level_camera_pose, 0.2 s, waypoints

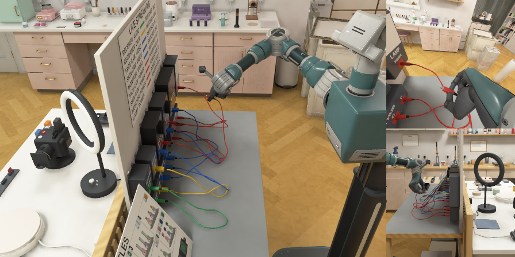R 57 795 1341, -40 89 23, 47 -1 88, 1, tips 18 35 106, 18 57 108, 7 46 62, -10 43 55, -22 42 50. Base. Camera 972, -2 58 81, 100 3 0
R514699585460589523547499588001t500500500i500500500m500500500r500500500l500500500 B500500500

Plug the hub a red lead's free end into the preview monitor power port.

R508693585455588516532499595000t501512493i503487492l501499501
